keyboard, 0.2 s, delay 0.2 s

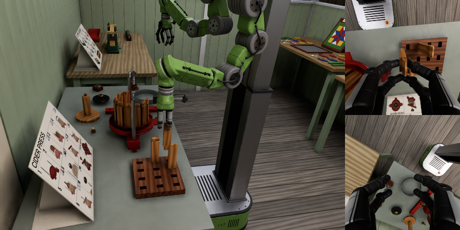R -28 433 1785, 0 100 0, 69 0 -72, 50, tips 18 -33 147, 18 33 147, -18 33 146, -18 -32 146. L -4 575 951, -1 100 0, 9 0 -100, 8, tips 19 12 146, 18 -12 146, -18 -5 145, -18 5 145. Base. Camera 765, 3 48 88, 100 -6 0

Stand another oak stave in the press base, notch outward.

L> a13 r12 w54 e11 x8
